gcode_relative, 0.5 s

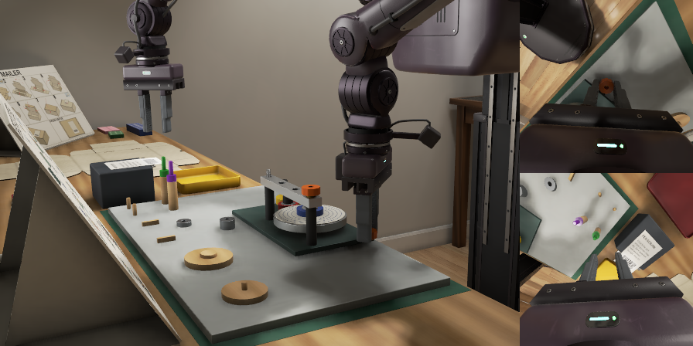R 555 -296 163, 0 0 -100, 71 -70 0, 32. L 365 161 46, 0 0 -100, 75 67 0, 26. Base. Camera 862 902 342, -39 -89 -23, -91 41 -3

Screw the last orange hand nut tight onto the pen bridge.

T1 G91 G1 X0.2 Y-0.3 Z-0.2
T2 G91 G1 X22.3 Y-61.4 Z61.6 A0.3 B-0.3 C18.5 S14.8
